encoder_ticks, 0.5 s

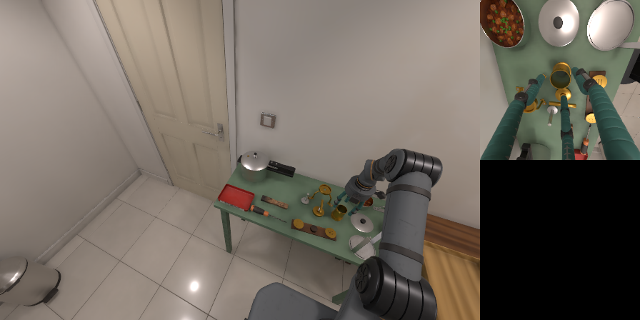R joints 21 -17 60 84 -10 37 -149, 662 -80 112, 8 0 -100, -69 -72 -5, 68. Torso joints 935. Base. Camera 14 202 921, 64 29 -71, 41 -91 0
2282,1850,2734,2998,1940,2467,357,68,935,0,0,2048

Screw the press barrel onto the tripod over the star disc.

2281,1853,2776,2980,1947,2439,362,65,935,0,0,2048
